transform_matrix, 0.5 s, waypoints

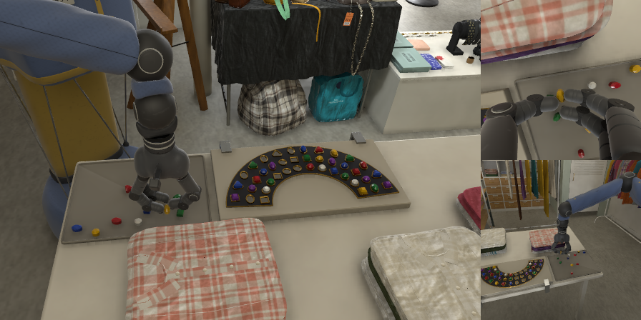R 794 -191 29, 0 0 -100, -76 -65 0, 4, tips 0 -15 159, 15 14 161, -15 9 159. Base. Camera 1338 -530 725, -52 54 -66, 70 71 3
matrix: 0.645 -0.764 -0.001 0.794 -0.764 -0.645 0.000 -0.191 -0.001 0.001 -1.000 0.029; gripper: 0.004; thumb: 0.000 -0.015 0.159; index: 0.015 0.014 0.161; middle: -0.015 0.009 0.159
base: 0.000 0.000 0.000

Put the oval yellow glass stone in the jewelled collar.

matrix: 0.627 -0.779 -0.007 0.806 -0.779 -0.627 -0.003 -0.007 -0.002 0.007 -1.000 0.052; gripper: 0.000; thumb: 0.000 -0.011 0.157; index: 0.015 0.009 0.159; middle: -0.015 0.010 0.159
